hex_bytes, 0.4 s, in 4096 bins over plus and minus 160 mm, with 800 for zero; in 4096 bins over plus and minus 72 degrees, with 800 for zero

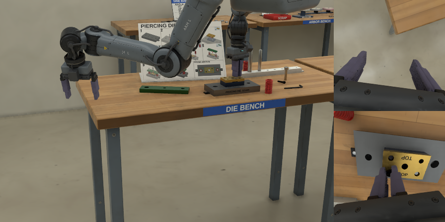R 311 492 1943, 0 100 0, -82 0 -57, 12. L -302 449 1494, 6 97 24, 98 -1 -19, 94. Base. Camera 566, 0 32 95, 100 1 0

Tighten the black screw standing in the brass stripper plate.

7FD7FC802802802B4BB53800800800800800800000800800800
